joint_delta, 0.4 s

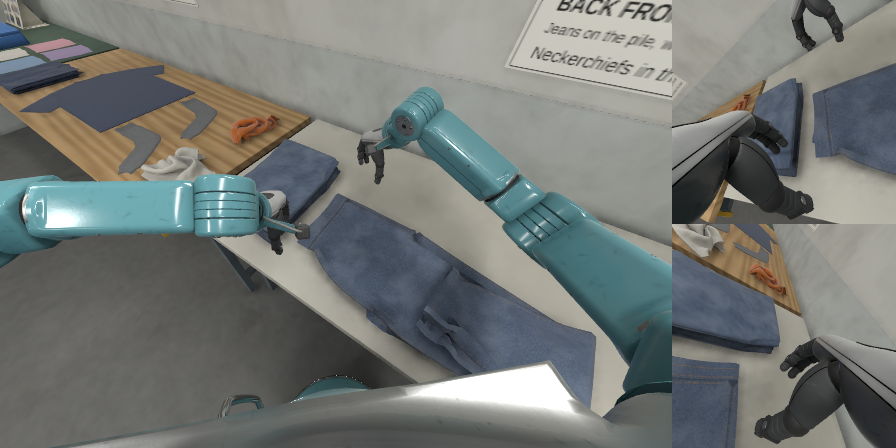R joints 62 28 -47 87 40 -77 27, 612 -169 988, 0 0 -100, 97 23 0, 70, tips 15 5 124, 21 89 125, 4 89 126. L joints 88 31 -93 125 43 -87 90, 436 65 988, 0 0 -100, -99 11 0, 70, tips 15 -5 124, 21 -89 125, 4 -89 125. Torso joints 339. Base. Head -8 52. Camera 132 -9 1388, 61 -9 -79, -14 -99 0

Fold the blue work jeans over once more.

R498503502504501500500501t500500500i500500500m500500500 L501496500501500496502501t500500500i500500500m500500500 B541540500
